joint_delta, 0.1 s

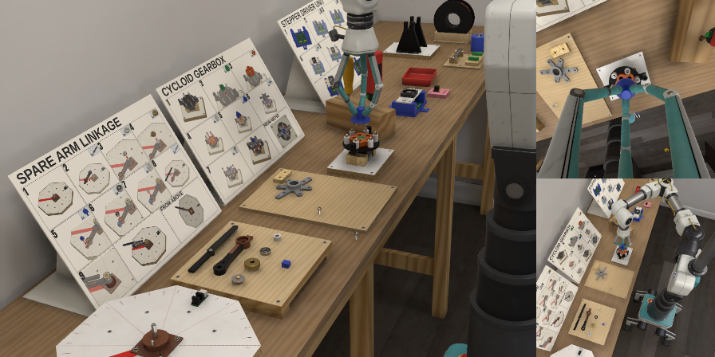R joints 89 58 -85 118 -91 93 18, 415 -191 133, 0 0 -100, -74 -67 -1, 14, tips 0 -13 199, 13 7 199, -12 7 199. Torso joints 339. Camera -207 1316 770, 46 -77 -44, -88 -48 -6

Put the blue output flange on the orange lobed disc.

R496499497503498500499486t500511497i483490493m516491494
